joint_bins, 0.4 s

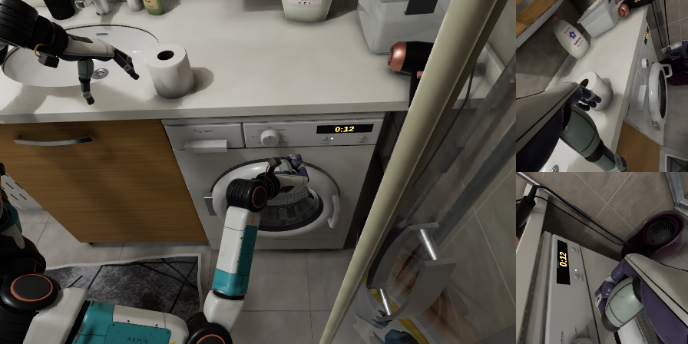R joints 68 43 -26 102 32 -64 142, 794 -263 756, 79 59 -15, 43 -71 -56, 0, tips 22 45 80, 18 50 119, 6 36 87, -9 32 78, -20 32 71. L joints 154 33 -78 105 97 -103 74, 518 53 988, 0 0 -100, -100 0 0, 93, tips 15 10 122, 21 -103 119, 4 -105 123, -13 -106 119, -28 -102 98. Torso joints 61. Camera 345 -642 1457, 39 47 -79, 72 -69 -6

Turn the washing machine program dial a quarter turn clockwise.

97 137 132 162 100 170 130 0 128 128 128 128 128 128 128 128 128 128 128 128 128 128 128 128 128 128 128 128 128 128 255 128 128 128 128 128 128 128 128 128 128 128 128 128 128 128 127
